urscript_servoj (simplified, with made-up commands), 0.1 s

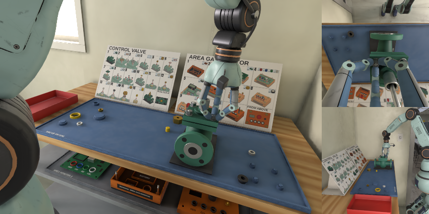R joints 32 14 106 6 54 -97, 376 -234 1023, 0 1 -100, 47 88 1, 13, tips 0 -14 146, 14 8 146, -12 7 146. Torso joints 270. Base. Camera -106 -242 1238, 86 30 -41, 36 -93 6
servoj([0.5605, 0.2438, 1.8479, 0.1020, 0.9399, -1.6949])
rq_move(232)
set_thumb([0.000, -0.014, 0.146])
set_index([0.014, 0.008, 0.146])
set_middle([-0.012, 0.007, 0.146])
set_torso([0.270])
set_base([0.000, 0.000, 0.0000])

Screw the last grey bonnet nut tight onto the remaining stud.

servoj([0.5574, 0.2386, 1.8523, 0.0952, 0.9339, -1.2514])
rq_move(254)
set_thumb([0.000, -0.006, 0.142])
set_index([0.000, 0.000, 0.139])
set_middle([-0.001, 0.000, 0.139])
